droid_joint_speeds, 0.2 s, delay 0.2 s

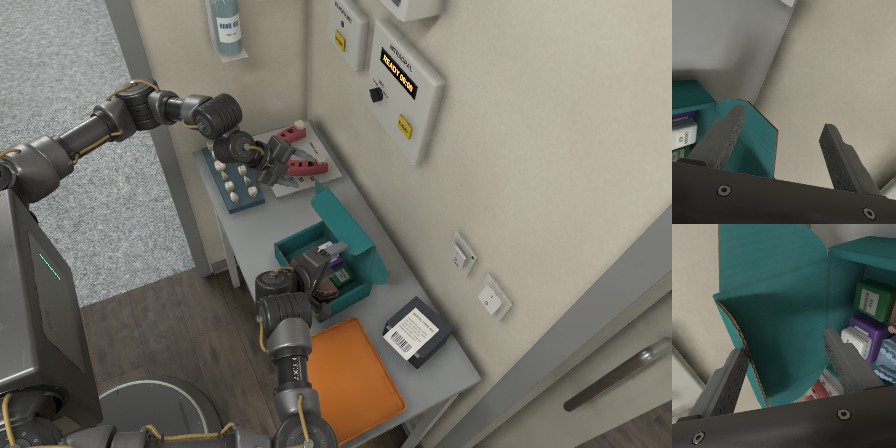R joints 77 26 -85 107 -32 -58 21, 665 -36 187, 85 33 -42, -40 -13 -91, 70. L joints 82 36 -70 100 -72 -44 57, 698 225 212, 76 -6 -64, 64 19 74, 70. Torso joints 739. Base. Camera 354 -543 1122, 31 51 -80, 89 -45 5

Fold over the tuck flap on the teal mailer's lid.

[0.21, 0.09, 0.20, -0.47, -0.60, 0.60, 0.51, 0.36, -0.01, 0.02, 0.00, -0.01, 0.03, 0.01, -0.04, 0.37, 0.001, 0.000, 0.000, 0.00]
